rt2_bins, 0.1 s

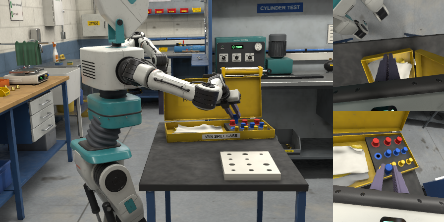R 569 -211 123, 65 30 -70, 58 -79 19, 22. L 310 45 126, 0 0 -100, 49 87 0, 3. Base. Camera -621 -1687 576, 47 85 -22, 87 -49 -3

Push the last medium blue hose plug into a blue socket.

0 136 140 126 139 128 119 255 128 128 128 128 128 128 242 128 128 128
